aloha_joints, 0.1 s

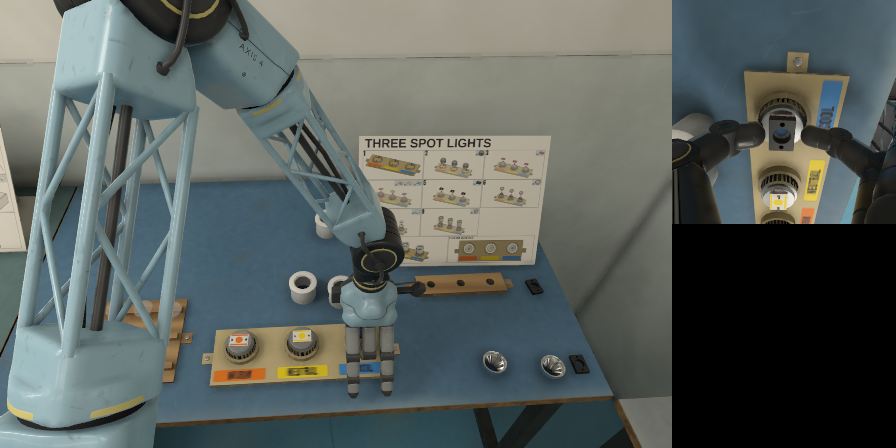R joints 7 43 -35 126 58 28 93, 467 -305 46, 0 0 -100, -100 2 0, 35, tips 0 -31 158, 30 116 164, 0 27 160, -30 117 163. Torso joints 541. Base. Camera -16 -194 873, 69 -7 -72, -8 -100 2
[0.119, 0.759, -0.616, 2.205, 1.007, 0.490, 1.617, 0.23, 0.000, -0.031, 0.158, 0.030, 0.116, 0.164, 0.000, 0.027, 0.160, -0.030, 0.117, 0.163, 0.541, 0.000, 0.000, 0.000]

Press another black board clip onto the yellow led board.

[0.114, 0.754, -0.622, 2.206, 1.002, 0.494, 1.622, 0.22, 0.000, -0.029, 0.158, 0.030, 0.123, 0.158, 0.000, 0.027, 0.160, -0.030, 0.123, 0.158, 0.541, 0.000, 0.000, 0.000]
